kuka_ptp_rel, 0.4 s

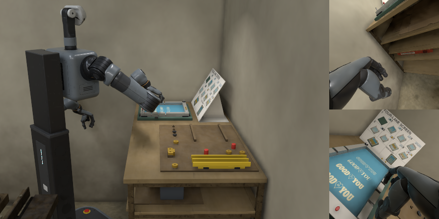R joints 35 42 -54 118 17 -105 98, 535 -138 978, 1 1 -100, 81 -59 0, 28, tips 17 14 111, 26 74 109, 6 43 75, -13 41 67. L joints 21 85 -101 125 -37 -50 124, 290 261 788, 1 0 -100, -100 0 -1, 30, tips 17 -24 124, 26 -70 125, 6 -70 125, -13 -41 66. Torso joints 735. Base. Camera -865 -1546 1597, 69 65 -31, 69 -72 1

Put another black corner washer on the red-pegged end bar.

R: PTP_REL {A1 -5.15, A2 -3.76, A3 0.08, A4 -4.78, A5 -4.20, A6 -5.67, A7 12.63}
R: GRIP(20.5)
R: SET_thumb({thumb_x 0.1, thumb_y 2.9, thumb_z -0.8})
R: SET_index({index_x 0.5, index_y -0.1, index_z -1.1})
R: SET_middle({middle_x 0.0, middle_y -0.5, middle_z -1.4})
R: SET_ring({ring_x 0.4, ring_y 0.0, ring_z -1.1})
L: PTP_REL {A1 -0.01, A2 0.00, A3 0.00, A4 -0.04, A5 -0.04, A6 0.04, A7 0.05}
L: GRIP(30.0)
